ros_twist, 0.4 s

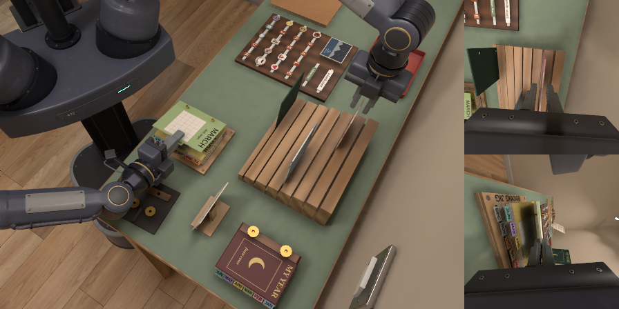R 347 114 877, -40 89 -20, -8 18 98, 2. L 571 460 996, -5 -2 -100, 91 41 -5, 18. Base. Camera 827 -42 1654, -41 26 -87, 56 83 -1

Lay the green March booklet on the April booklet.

right_twist: {linear: {x: -0.001, y: 0.002, z: -0.005}, angular: {x: -0.13, y: -0.06, z: 0.00}}
right_gripper: {position: 0.000}
left_twist: {linear: {x: 0.000, y: -0.001, z: -0.019}, angular: {x: 0.00, y: 0.00, z: 0.00}}
left_gripper: {position: 0.018}
cmd_vel: {linear: {x: 0.000, y: 0.000}, angular: {z: 0.000}}
